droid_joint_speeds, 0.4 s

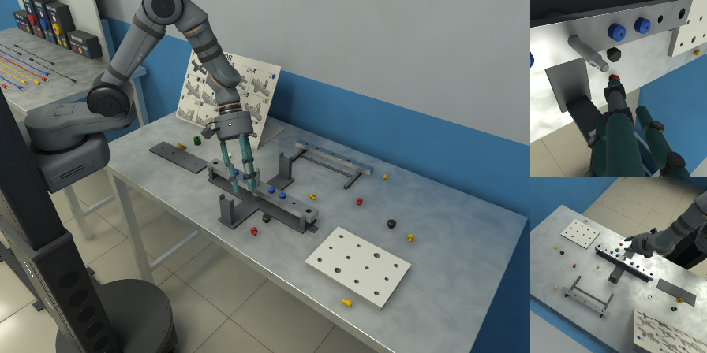R joints 35 7 31 126 -80 43 -27, 325 -438 111, -29 -50 -82, 63 -74 23, 44. Torso joints 797. Base. Camera -277 -1012 777, 61 51 -61, 64 -77 -1

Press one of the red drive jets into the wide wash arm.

[0.37, 0.20, 0.09, -0.35, 1.23, -0.45, -0.02, 0.66, 0.000, 0.000, 0.000, 0.000]
